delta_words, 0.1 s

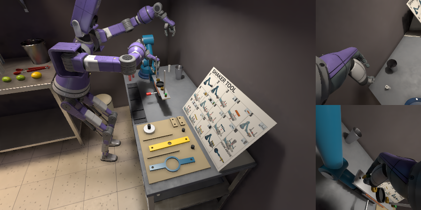R -25 607 1097, 8 94 -33, 97 0 24, 2, tips 15 34 124, 16 57 125, 7 45 63, -11 43 56. L 98 435 1406, 0 100 0, -98 0 19, 20, tips 16 -22 124, 15 -72 126, 6 -43 74, -10 -40 66. Base. Camera 796, -1 65 76, 100 1 0

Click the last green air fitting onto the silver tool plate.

R right 1 down 3 tipaway 0 close 2t502516495i503484494m500500500r500500500 L right 0 open 1t500500500i500500500m500500500r500500500 B500500500
